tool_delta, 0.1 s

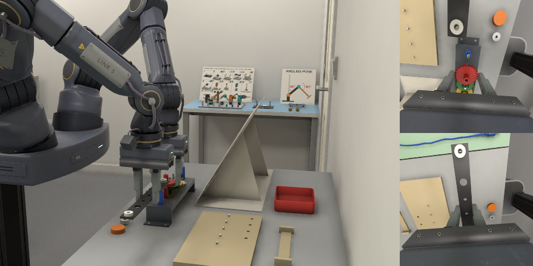R -115 356 987, 0 100 0, -97 0 24, 27. L -88 379 1191, 0 100 0, -97 0 23, 56. Base. Camera 1257, 0 21 98, 100 -1 0

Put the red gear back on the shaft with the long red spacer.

R500500500500500500473 L500500505500500500491 B500500500
